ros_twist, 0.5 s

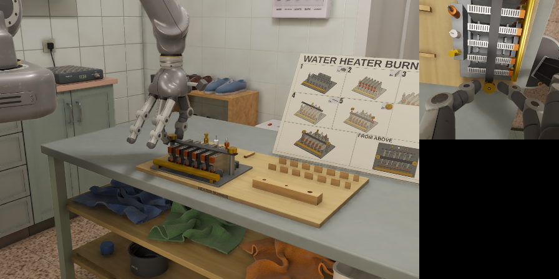R 492 87 90, 0 0 -100, -93 -37 0, 31, tips 0 -28 176, 30 120 161, 0 27 178, -30 122 159. Base. Camera -45 -833 389, 56 78 -28, 81 -58 1

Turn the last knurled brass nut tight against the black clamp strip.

twist: {linear: {x: -0.001, y: -0.001, z: 0.057}, angular: {x: 0.00, y: 0.00, z: 0.00}}
gripper: {position: 0.032}
thumb: {thumb_x: 0.000, thumb_y: 0.000, thumb_z: 0.000}
index: {index_x: 0.000, index_y: 0.009, index_z: -0.007}
middle: {middle_x: 0.000, middle_y: 0.000, middle_z: 0.000}
ring: {ring_x: 0.000, ring_y: 0.000, ring_z: 0.000}
cmd_vel: {linear: {x: 0.000, y: 0.000}, angular: {z: 0.000}}
